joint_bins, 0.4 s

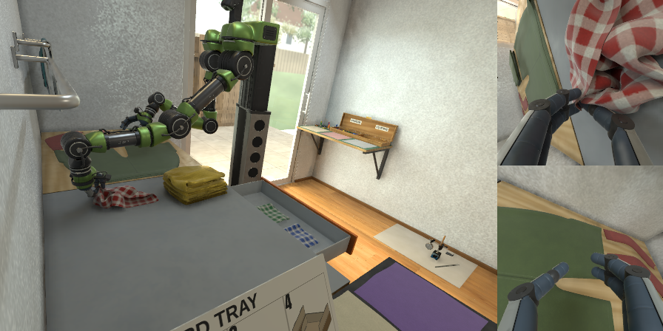R joints -6 -7 127 28 -88 52, 549 -132 976, 82 0 -57, 33 -82 47, 32, tips 0 -25 146, 12 24 147, -12 24 147. L joints 21 43 45 4 -92 -129, 631 341 871, -23 -68 -70, 22 66 -72, 0, tips 0 7 146, 12 -7 147, -12 -5 147. Torso joints 633. Base. Camera 473 1374 1382, -38 -85 -36, -92 36 12

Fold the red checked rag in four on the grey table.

128 128 129 128 127 129 64 128 128 128 128 128 128 128 128 128 128 128 131 128 126 128 0 128 128 128 128 128 128 128 128 128 141 128 128 128
